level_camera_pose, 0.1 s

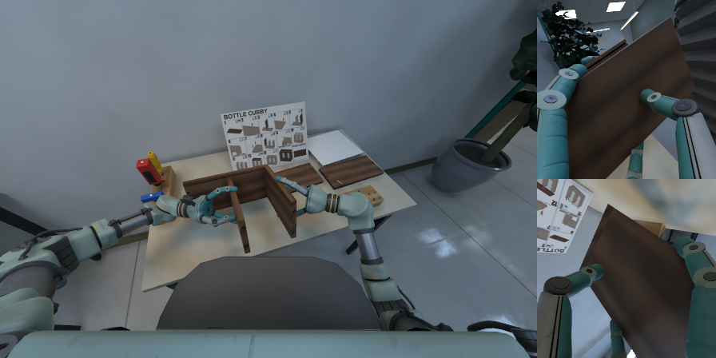R 46 500 367, -93 16 34, -37 -25 -89, 116, tips 0 -42 150, 77 23 144, -73 20 146. L -109 500 299, 99 -11 -11, -14 -28 -95, 98, tips 0 30 149, 68 -22 148, -67 -16 148. Base. Head 0 49. Camera 688, 0 76 66, 100 0 0
R512625342407516534463475411116t500500500i500500500m500500500 L473625325599489489486472405098t500500500i500500500m500500500 B500500500 E500500

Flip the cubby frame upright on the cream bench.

R513626343410530532458460418101i437485501m559488499 L473624325599484495488453412083i442517496m563514492
